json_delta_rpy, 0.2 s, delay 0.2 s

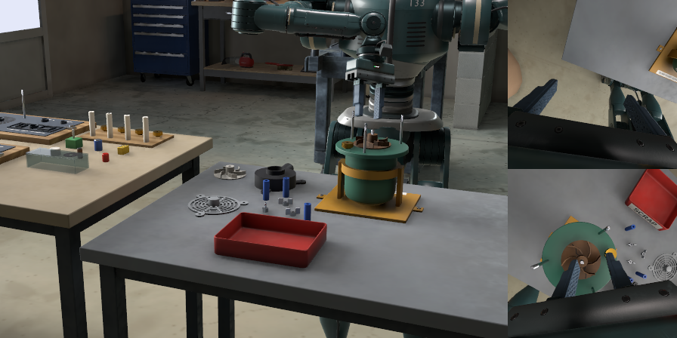R 402 -26 232, 37 3 -93, 61 -76 22, 44. L 299 373 310, 0 0 -100, 0 -100 0, 110. Base. Camera 2080 114 599, -93 -23 -29, -24 97 0

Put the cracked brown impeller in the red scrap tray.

{"right": {"position": {"x": -1.6, "y": 2.6, "z": -12.6}, "rotation": {"roll": 7.1, "pitch": -2.3, "yaw": -11.8}}}
